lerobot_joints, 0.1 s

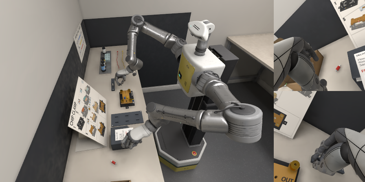R joints 106 57 -110 123 -135 67 -63, 593 -169 90, 21 2 -98, 96 -19 20, 2, tips 17 40 134, 26 58 136, 7 58 135, -11 46 60. L joints 113 95 -122 128 -144 58 -82, 565 419 143, 31 11 -94, -89 -32 -33, 34, tips 14 -16 125, 16 -86 127, 7 -47 80, -11 -43 71. Torso joints 727. Base. Camera 571 818 891, -9 -73 -67, -99 14 -2
{"right_j1.pos": 106.3, "right_j2.pos": 57.1, "right_j3.pos": -109.9, "right_j4.pos": 122.6, "right_j5.pos": -135.2, "right_j6.pos": 67.4, "right_j7.pos": -63.0, "right_grip.pos": 2, "right_thumb_x.pos": 16.8, "right_thumb_y.pos": 39.7, "right_thumb_z.pos": 134.0, "right_index_x.pos": 26.0, "right_index_y.pos": 58.4, "right_index_z.pos": 135.5, "right_middle_x.pos": 6.7, "right_middle_y.pos": 58.4, "right_middle_z.pos": 135.4, "right_ring_x.pos": -10.9, "right_ring_y.pos": 46.5, "right_ring_z.pos": 60.2, "left_j1.pos": 113.1, "left_j2.pos": 95.1, "left_j3.pos": -122.1, "left_j4.pos": 128.0, "left_j5.pos": -144.1, "left_j6.pos": 57.6, "left_j7.pos": -82.0, "left_grip.pos": 33, "left_thumb_x.pos": 13.7, "left_thumb_y.pos": -16.2, "left_thumb_z.pos": 125.4, "left_index_x.pos": 16.1, "left_index_y.pos": -85.6, "left_index_z.pos": 126.5, "left_middle_x.pos": 6.6, "left_middle_y.pos": -47.2, "left_middle_z.pos": 80.0, "left_ring_x.pos": -10.6, "left_ring_y.pos": -43.2, "left_ring_z.pos": 70.8, "t1.pos": 727.2, "forward.pos": 0.0, "left.pos": 0.0, "turn_left.pos": 0.0}

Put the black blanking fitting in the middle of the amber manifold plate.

{"right_j1.pos": 107.0, "right_j2.pos": 49.3, "right_j3.pos": -106.7, "right_j4.pos": 119.2, "right_j5.pos": -125.6, "right_j6.pos": 69.3, "right_j7.pos": -64.3, "right_grip.pos": 0, "right_thumb_x.pos": 17.4, "right_thumb_y.pos": 49.5, "right_thumb_z.pos": 131.2, "right_index_x.pos": 24.7, "right_index_y.pos": 53.1, "right_index_z.pos": 133.6, "right_middle_x.pos": 6.6, "right_middle_y.pos": 53.6, "right_middle_z.pos": 133.2, "right_ring_x.pos": -10.8, "right_ring_y.pos": 46.4, "right_ring_z.pos": 60.3, "left_j1.pos": 113.1, "left_j2.pos": 95.2, "left_j3.pos": -122.0, "left_j4.pos": 128.0, "left_j5.pos": -144.1, "left_j6.pos": 57.6, "left_j7.pos": -82.1, "left_grip.pos": 33, "left_thumb_x.pos": 13.4, "left_thumb_y.pos": -15.5, "left_thumb_z.pos": 125.5, "left_index_x.pos": 16.3, "left_index_y.pos": -85.3, "left_index_z.pos": 126.0, "left_middle_x.pos": 6.6, "left_middle_y.pos": -47.2, "left_middle_z.pos": 80.1, "left_ring_x.pos": -10.6, "left_ring_y.pos": -43.2, "left_ring_z.pos": 70.4, "t1.pos": 727.1, "forward.pos": 0.0, "left.pos": 0.0, "turn_left.pos": 0.0}
